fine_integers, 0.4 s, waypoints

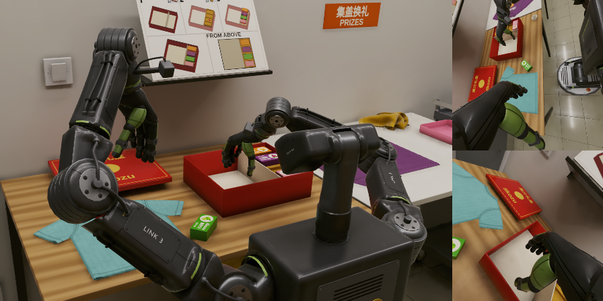R 549 -107 126, 4 0 -100, 93 37 4, 66, tips 15 6 124, 21 88 126, 4 87 126, -13 88 122, -27 89 109. L 306 291 324, -24 33 -91, -52 75 41, 96, tips 15 12 123, 21 -106 124, 4 -106 125, -13 -107 122, -28 -104 102. Base. Camera -628 614 731, 80 -46 -37, -48 -87 4
54927,-10689,12585,17502,25677,384,6626,1458,634,12426,2118,8772,12553,407,8748,12562,-1282,8824,12172,-2722,8907,10923,30573,29119,32440,8757,-28186,-5965,9600,1506,1198,12309,2108,-10565,12424,400,-10619,12530,-1252,-10690,12154,-2812,-10437,10222,0,0,0

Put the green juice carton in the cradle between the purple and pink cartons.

46342,2912,11380,13925,28197,-111,6954,1458,422,12427,2122,9008,12555,405,8953,12560,-1287,9059,12173,-2741,9200,10825,30562,29193,32423,8765,-28194,-5971,9600,1506,1198,12309,2108,-10564,12424,400,-10618,12530,-1252,-10691,12154,-2812,-10437,10222,11,-9,1
